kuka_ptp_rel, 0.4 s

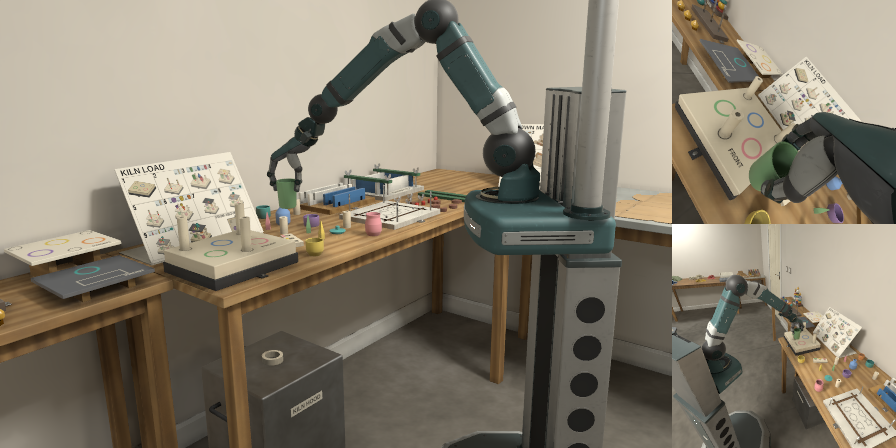R joints 23 24 105 14 0, 606 -211 1023, 0 0 -100, 92 -38 0, 47, tips 15 14 124, 21 76 125, 4 76 125. Torso joints 650. Base. Camera 382 1352 1326, 6 -97 -25, -100 -5 -3

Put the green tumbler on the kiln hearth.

PTP_REL {A1 -6.10, A2 9.13, A3 -16.68, A4 7.48, A5 -0.09}
GRIP(32.3)
